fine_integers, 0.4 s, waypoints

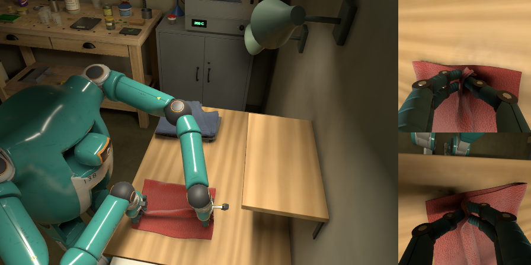R 283 7 836, -5 36 -93, -21 91 36, 2, tips 0 -8 142, 12 11 145, -12 11 145. L 519 87 835, 4 37 -93, 23 -91 -35, 3, tips 0 8 142, 12 -12 146, -12 -14 146. Base. Camera 682 -506 1783, -25 71 -66, 93 35 3
28313,707,83559,3378,-30574,-5755,175,0,-789,14214,1151,1085,14525,-1152,1107,14538,51944,8706,83496,-27476,-3061,-1163,330,0,764,14164,1152,-1190,14555,-1151,-1363,14632,0,0,0

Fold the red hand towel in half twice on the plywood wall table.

28562,-165,83462,3380,-30790,-4266,3023,0,-2568,14519,1151,2474,14645,-1152,2386,14671,52153,7768,83413,-28493,-3228,-1224,3061,0,2577,14567,1152,-2381,14707,-1152,-2425,14711,-17,0,3
